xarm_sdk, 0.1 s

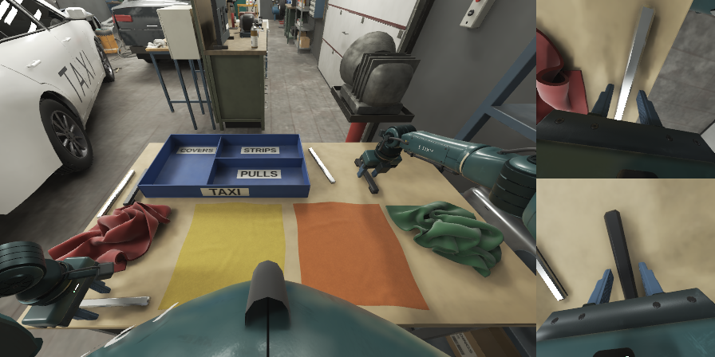R 642 -376 21, 27 0 -96, 4 -100 1, 46. L 223 389 16, 0 2 -100, -100 -5 0, 41. Base. Head 0 45. Camera 111 0 528, 71 0 -71, 0 -100 0
right.set_servo_cartesian([642.2, -376.1, 21.2, 179.7, -15.4, 2.1])
right.set_gripper_position(352)
left.set_servo_cartesian([222.9, 389.3, 16.0, -179.8, 1.0, -87.4])
left.set_gripper_position(317)
base.move(0.0, 0.0, 0.0)
head.move(0.0, 45.0)

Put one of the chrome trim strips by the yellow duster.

left.set_servo_cartesian([222.9, 389.3, 13.4, -179.8, 0.9, -87.3])
